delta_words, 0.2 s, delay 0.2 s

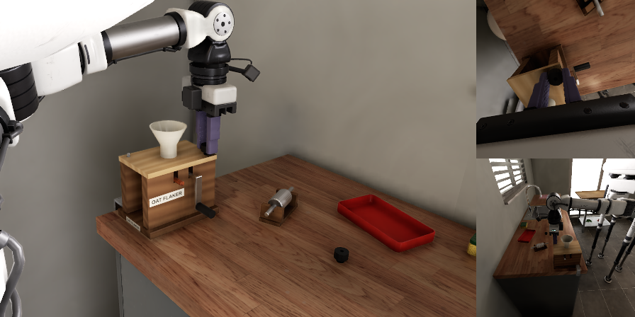R -44 305 804, 0 100 0, 60 0 -80, 22. Base. Camera 1261, 2 38 92, 100 -5 0

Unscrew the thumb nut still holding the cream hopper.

R right 1 up 1 away 1 tipnear 1 ccw 56 close 22 B500500500
